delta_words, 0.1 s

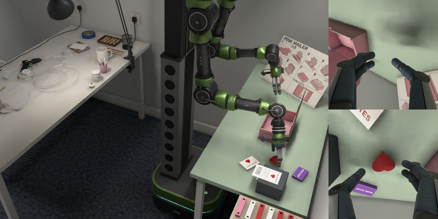R 541 1208 1222, 14 99 2, 9 -4 99, 82, tips 0 -50 146, 12 49 147, -12 49 147. L 657 1156 1697, 14 85 -51, 42 42 80, 37, tips 0 28 145, 12 -26 147, -12 -27 147. Base. Camera 2052, 0 60 80, 100 0 0

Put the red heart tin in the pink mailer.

R right 1 down 20 tipaway 0 close 9t500505500i500495500m500495500 L right 0t500500500i500500500m500500500 B500500500
